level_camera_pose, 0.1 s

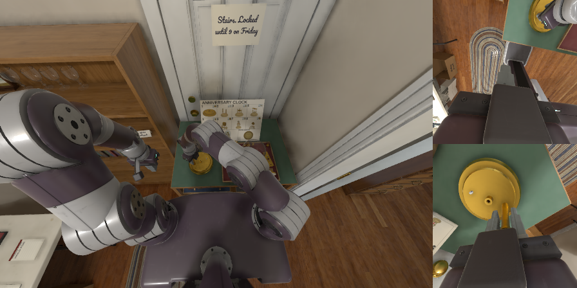R -156 819 401, 0 100 0, -51 0 -86, 27. L -277 577 248, 0 100 1, 100 0 4, 0. Base. Camera 900, -1 84 54, 100 1 0
R461705350500600500449500414027 L431644312500600501600500504000 B500500500

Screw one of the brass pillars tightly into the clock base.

R461705350500600500452500412027
